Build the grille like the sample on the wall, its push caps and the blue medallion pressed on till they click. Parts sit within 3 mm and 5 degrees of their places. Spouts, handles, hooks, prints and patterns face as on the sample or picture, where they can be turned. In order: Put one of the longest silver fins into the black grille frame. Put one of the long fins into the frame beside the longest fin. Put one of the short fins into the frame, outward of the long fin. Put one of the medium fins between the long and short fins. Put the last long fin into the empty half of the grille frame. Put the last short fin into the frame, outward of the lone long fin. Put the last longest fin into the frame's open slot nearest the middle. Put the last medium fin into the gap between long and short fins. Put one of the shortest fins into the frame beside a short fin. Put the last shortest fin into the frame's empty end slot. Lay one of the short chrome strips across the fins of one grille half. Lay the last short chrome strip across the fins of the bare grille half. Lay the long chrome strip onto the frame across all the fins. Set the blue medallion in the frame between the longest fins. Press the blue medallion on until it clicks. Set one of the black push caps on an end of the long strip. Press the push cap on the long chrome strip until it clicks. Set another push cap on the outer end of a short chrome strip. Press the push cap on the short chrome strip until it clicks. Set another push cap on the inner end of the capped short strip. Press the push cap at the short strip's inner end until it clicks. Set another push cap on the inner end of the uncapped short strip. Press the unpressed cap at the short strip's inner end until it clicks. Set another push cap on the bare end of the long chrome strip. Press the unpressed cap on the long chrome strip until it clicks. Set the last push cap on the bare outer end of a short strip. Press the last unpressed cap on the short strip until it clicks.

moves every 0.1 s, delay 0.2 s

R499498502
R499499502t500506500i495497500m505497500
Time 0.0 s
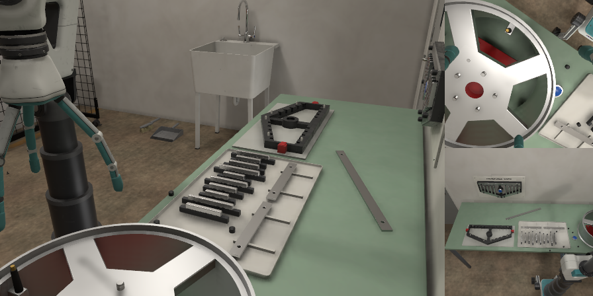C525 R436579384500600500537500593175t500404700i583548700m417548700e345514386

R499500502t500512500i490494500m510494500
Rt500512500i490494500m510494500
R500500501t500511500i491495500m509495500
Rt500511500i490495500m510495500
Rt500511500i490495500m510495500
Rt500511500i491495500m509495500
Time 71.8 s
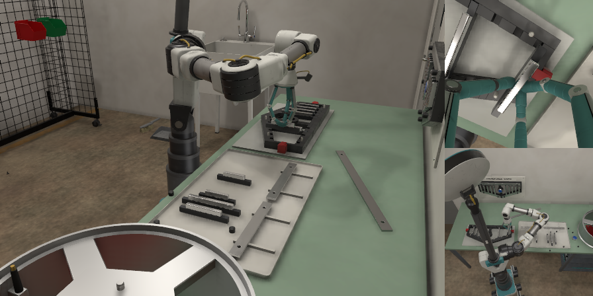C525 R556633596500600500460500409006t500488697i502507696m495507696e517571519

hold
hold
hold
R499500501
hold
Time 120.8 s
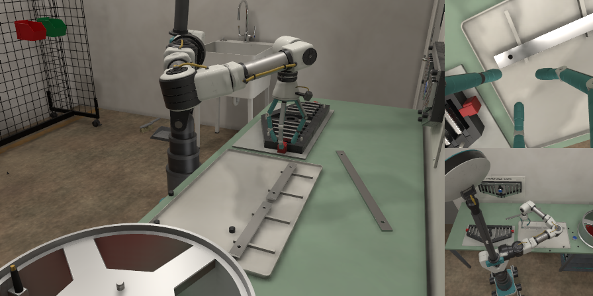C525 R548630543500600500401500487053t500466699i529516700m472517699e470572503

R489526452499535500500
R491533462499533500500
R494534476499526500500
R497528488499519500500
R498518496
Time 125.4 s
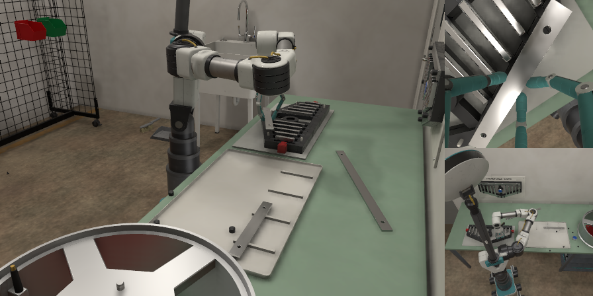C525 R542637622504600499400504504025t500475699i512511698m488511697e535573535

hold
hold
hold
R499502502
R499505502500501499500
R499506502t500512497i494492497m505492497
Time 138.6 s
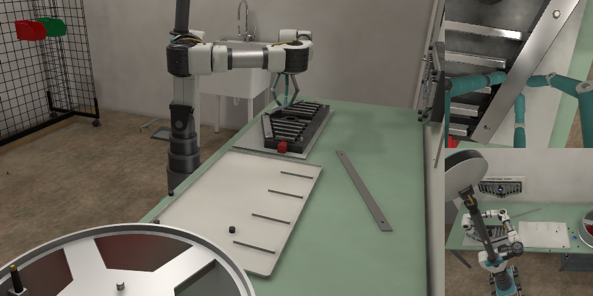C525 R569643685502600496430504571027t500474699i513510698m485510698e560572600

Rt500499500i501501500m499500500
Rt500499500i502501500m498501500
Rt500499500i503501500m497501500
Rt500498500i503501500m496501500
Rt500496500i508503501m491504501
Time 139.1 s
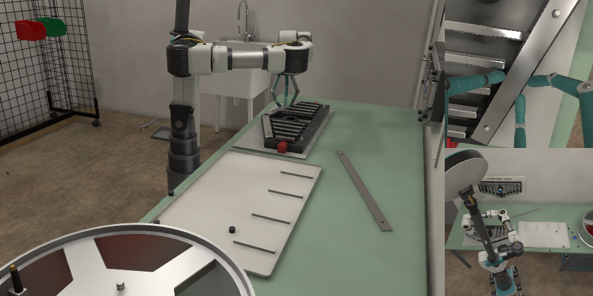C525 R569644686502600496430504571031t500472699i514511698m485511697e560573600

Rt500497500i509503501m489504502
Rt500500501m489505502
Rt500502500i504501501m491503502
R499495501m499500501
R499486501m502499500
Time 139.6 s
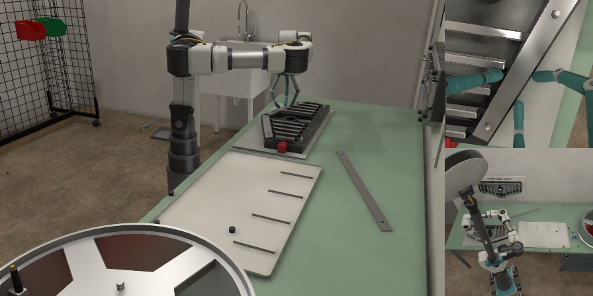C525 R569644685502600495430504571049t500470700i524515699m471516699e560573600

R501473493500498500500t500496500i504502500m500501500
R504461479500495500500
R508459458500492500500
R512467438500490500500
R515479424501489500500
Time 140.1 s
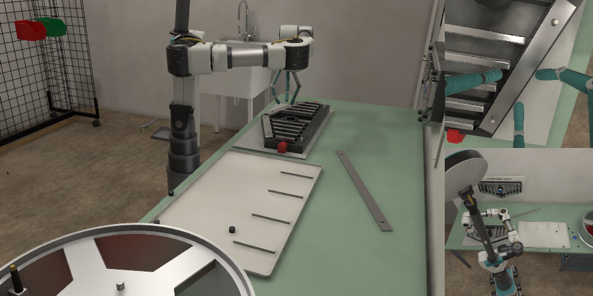C525 R570635681502600496427504569054t500467699i529517699m471517700e560568595

R517489415501489501500
R517495412500489501500
R517497411500489501500
R517498412500489500500
R517499412500489500500
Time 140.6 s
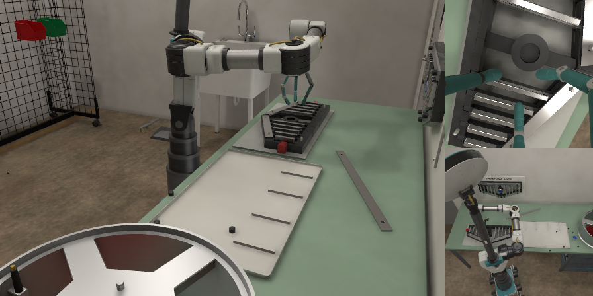C525 R577629649502600497418503557054t500466699i529517699m471517700e554567566

R517499412500488500500
R517499412499488501500
R517499412499488501500
R517499412499489501500
R517499412500489500500
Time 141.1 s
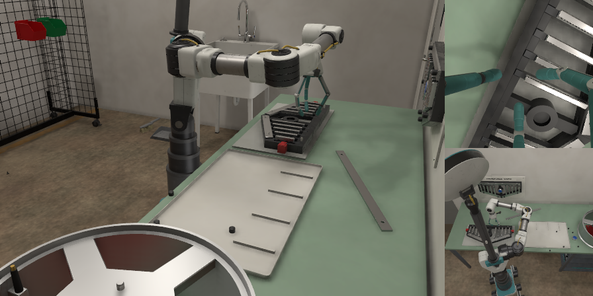C525 R585629615502600498410502544054t500466699i529517699m471517700e539569540

R517499411500489500500e458500459
R517498411500488500500
R517498411500488500500
R518498412500488500500
R517499412499489500500
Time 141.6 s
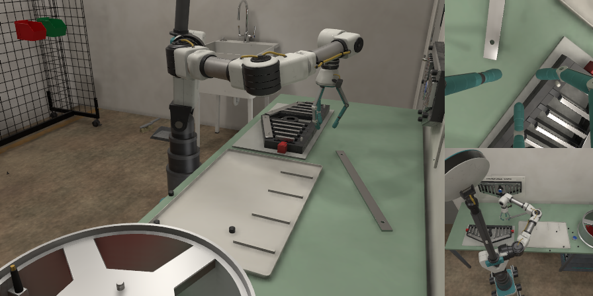C525 R592629581501600500405501530054t500466699i529517699m471517700e524569525

R517499412499489500500
R517500412499488500500
R517504413500488500500
R516513415500488500500
R514525427500489500500
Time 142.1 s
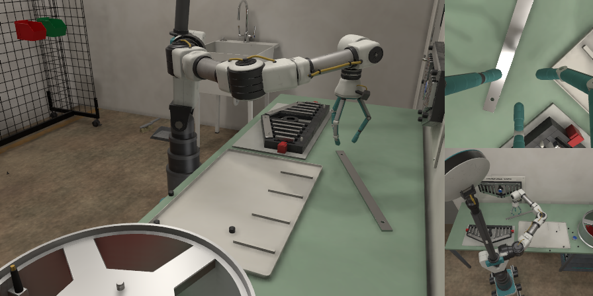C525 R599630547500600500401500515054t500466699i529517699m471517700e515570518

R510536444499490500500
R506540464499492500500
R503535481
R501525492499497499500
hold
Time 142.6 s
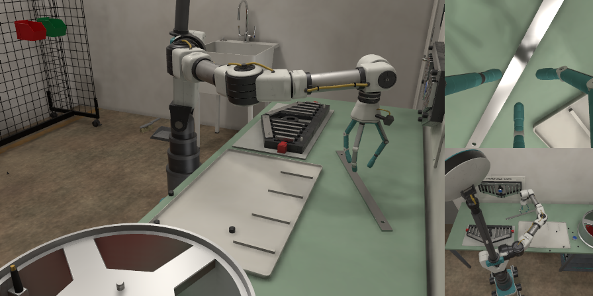C525 R604641526500600501400500503054t500466699i529517699m471517700e515573518

hold
hold
hold
hold
R499504502e502499501
R498509502
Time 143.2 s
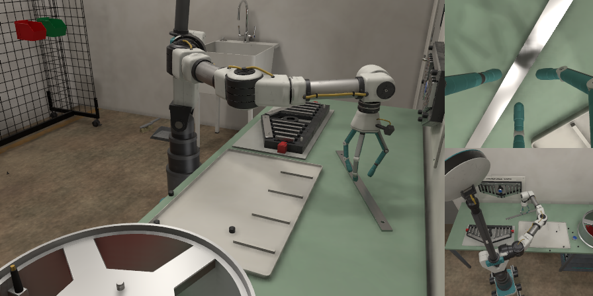C525 R604646524500600500400500502054t500466699i529517699m471517700e514576518

R498514502
R498515502
R499514502
R499511502t500503500i498498500m503498500
Rt500508500i493496500m508496500
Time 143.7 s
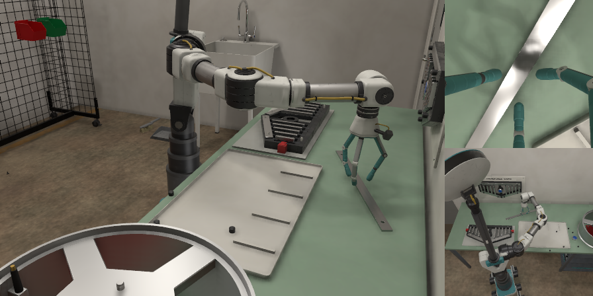C525 R604651525500600500400500502054t500466699i529517699m471517700e514577518

R499503501t500512500i490494500m511494500
Rt500512500i490494500m511494500
Rt500501500i499500500m501499500
Rt500503498i496497498m504496498
Rt500504498i495496497m505495497
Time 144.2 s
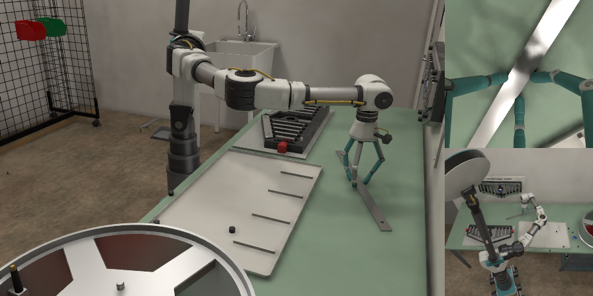C525 R604653525500600500400500502034t500476700i520513700m481513700e514577518

R499499501t500508498i492495497m508494497
R499498501
R499498501
Ri498497500
R499498501
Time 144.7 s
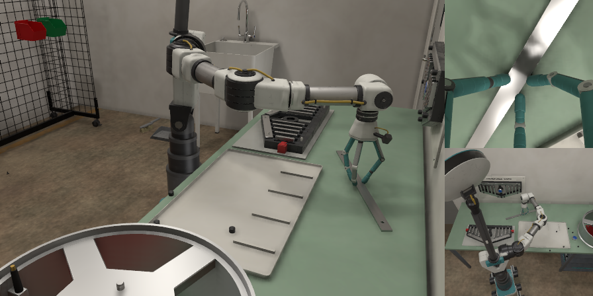C525 R604652525501600500400501502023t500480698i514510698m486510698e514577518

hold
R499497501
hold
R499496501
R499494501
R499486501
R499475503
R498456508500501500500
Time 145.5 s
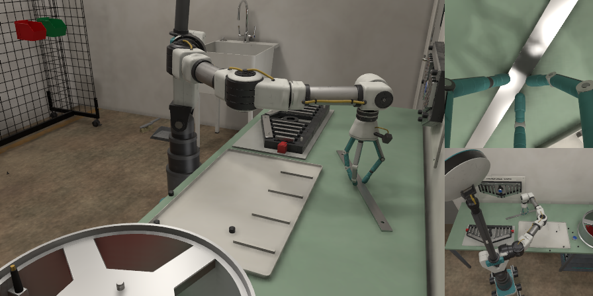C525 R604652525500600500400500502023t500479698i514510698m487510698e514577518

R497441518500503500500
R495441539500506500500
R492451562500507500500
R491468580500508500500
R489482589500509500500
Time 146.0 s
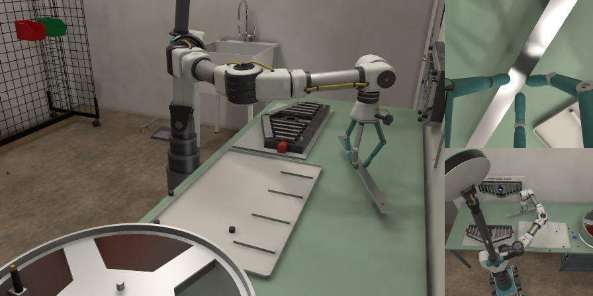C525 R603635531501600500400501505023t500479698i514510698m487510698e515571518

R489492594500509500500
R488496595500509500500e525499518
R488498596500509500500e529498522
R488498596500509500500
R488499596500509500500
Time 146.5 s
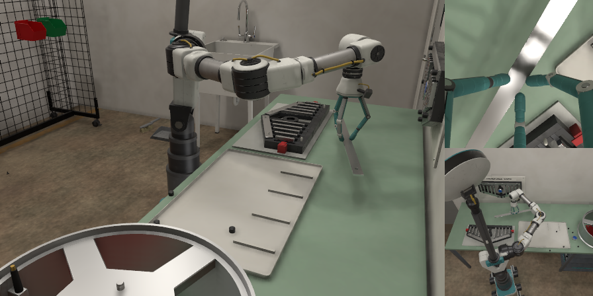C525 R600629565501600499401501517023t500479698i514510698m487510698e523569524

R488499595501509500500
R488499595501509500500
R488499595501509500500
R489500595500509500500
R489501593500509499500e538498554
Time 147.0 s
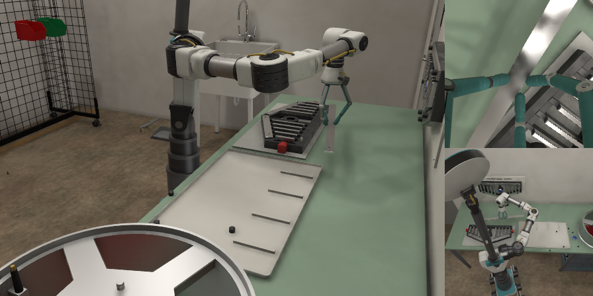C525 R595629601501600499404501528023t500479698i514510698m487510698e537569538

R490506585500508499500e533500552
R491510572501507499500e526502545
R493516550501505500500
R496518529
R497514513
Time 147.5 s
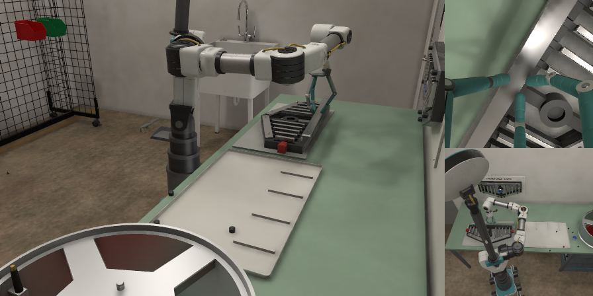C525 R592632634502600499408502538023t500479698i514510698m487510698e550569557

hold
hold
hold
hold
hold
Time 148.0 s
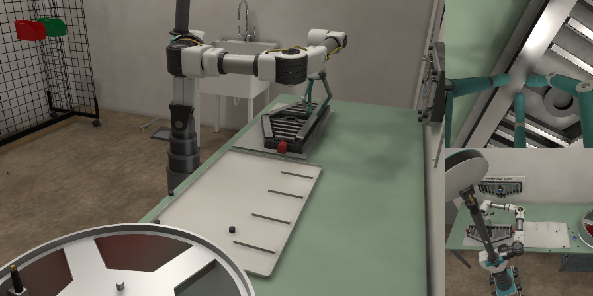C525 R591636638501600499408502540023t500479698i514510698m487510698e551571559

R500502502499500499500
R501505502
R500507502
R500506502
R499504501
R499503501
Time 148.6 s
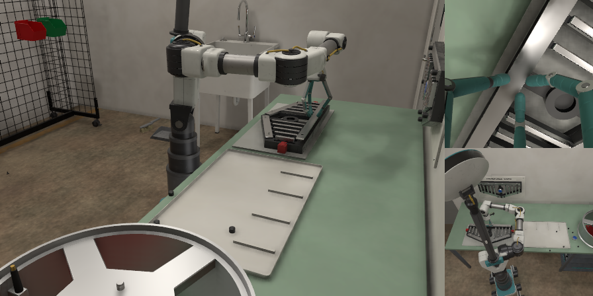C525 R591638639502600499408502540023t500479698i514510698m487510698e551572560

R499502501
R499503501
R499504501
R499506501499500500500
R499507501
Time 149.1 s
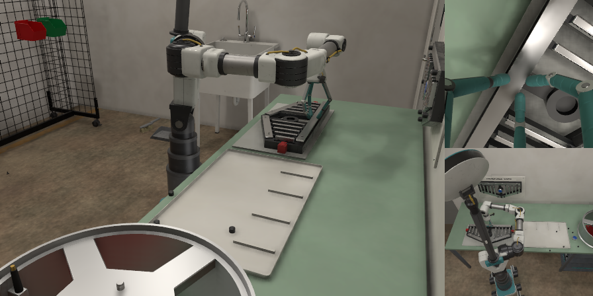C525 R591640639502600499408503540023t500479698i514510698m487510698e551573560

R499507502
R499505502t500501500i502499500m498499500
Rt500495500i508503501m492503501
Rt500491501i512505502m488505502
hold
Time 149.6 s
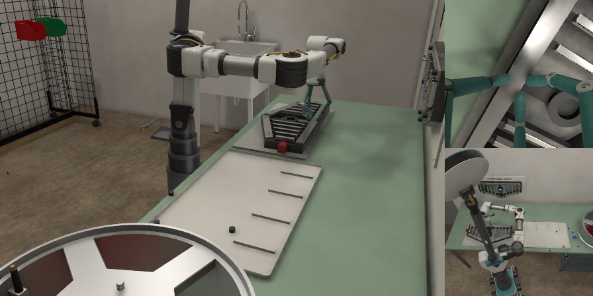C525 R591643639502600498408503540026t500479698i516510698m485510698e551574560

Rm494503501
hold
hold
R499497500
R499486500
R496473496500498500500t500497500i502502500m498501500
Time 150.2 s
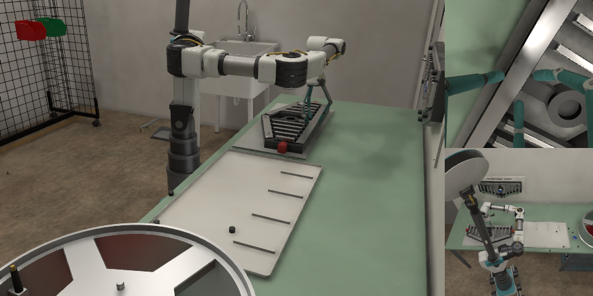C525 R591643639502600498408503540046t500471699i525515700m474515699e551574560

R485463476500493500500t500492500i507504500m493504500
R471460453500488500500t500489500i510506500m490506500
R457469429500484500500
R448481415500482500500
R444491408500481501500
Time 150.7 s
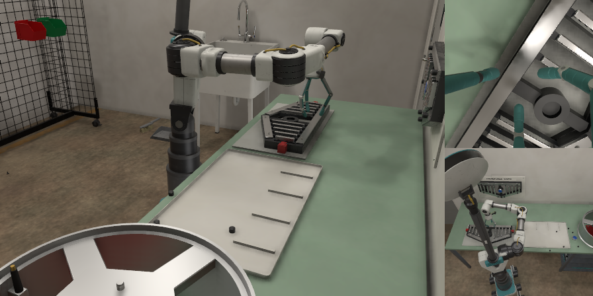C525 R585631628503600498405503531067t500460699i534520700m466520699e545569549

R442496406500480501500
R442498406500480501500
R441499406499480501500e400505434
R442499406499480501500e393502444
R442499406499480501500e384501453
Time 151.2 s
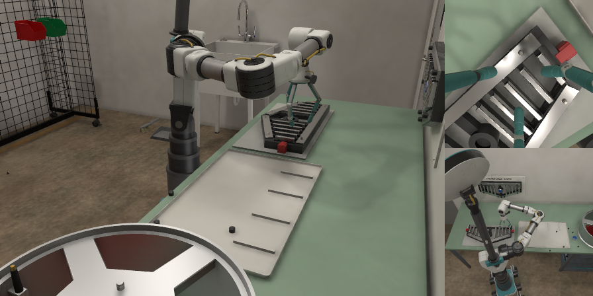C525 R564629591503600500400503505069t500459699i536521700m464521699e514571518

R442498407499480502500
R441498406499480501500
R441499406499480501500
R441499406499480501500
R442498406499480501500e394500509
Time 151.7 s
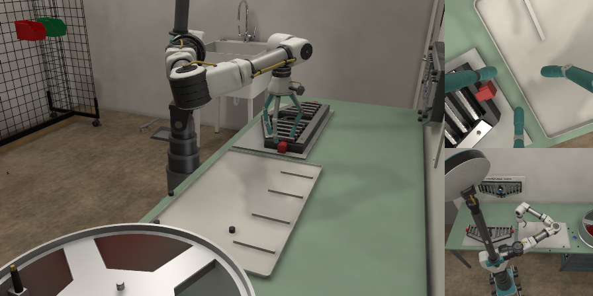C525 R543629554502600500402502479069t500459699i536521700m464521699e470571503

R442498406499480501500e404501516
R442499406499480501500e416504520
R442499406499480501500
R441499406499480501500
R441499405499480501500e450502521
